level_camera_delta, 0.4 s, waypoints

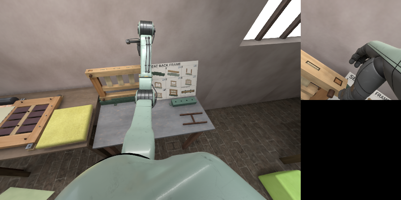R -66 369 727, -2 99 11, -16 -12 98, 79, tips 20 7 148, 28 105 150, 6 105 150, -16 106 146. Base. Head -40 50. Camera 833, 0 77 64, 100 0 0

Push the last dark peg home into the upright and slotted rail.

done
